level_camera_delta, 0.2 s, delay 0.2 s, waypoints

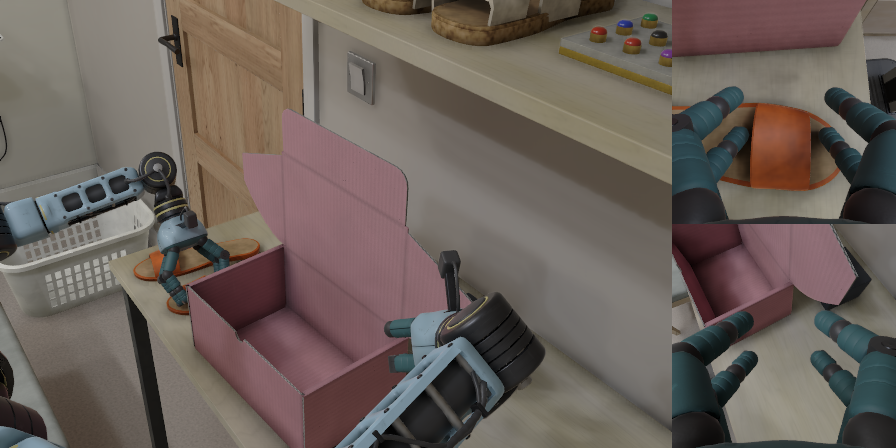R 108 572 657, -11 65 76, 99 0 15, 45, tips 19 -30 131, 19 31 131, -19 31 131, -19 -31 131. L -235 801 1056, 37 74 -56, -83 0 -56, 61, tips 19 38 131, 19 -38 131, -19 -38 131, -19 38 131. Base. Camera 1741, 0 53 85, 100 0 0

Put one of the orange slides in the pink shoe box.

R500500500500500500501t500500500i500500499m500500499r500500499 L500500500499500500471t500485500i500515500m500515500r500485500 B500500500
